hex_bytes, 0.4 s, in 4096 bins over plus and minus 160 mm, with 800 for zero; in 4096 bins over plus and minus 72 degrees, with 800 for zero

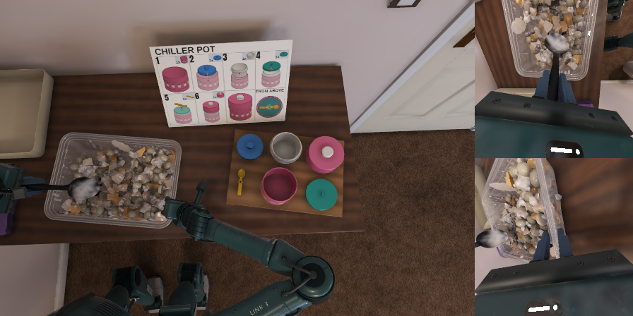R -205 957 121, -52 77 38, 81 58 -6, 16. L -535 805 141, 18 96 22, -31 27 -91, 19. Base. Camera 1904, 0 97 26, 100 0 0

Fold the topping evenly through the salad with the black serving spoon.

800800800800800800FFFB237FF8BD6907505D4EA7800800800
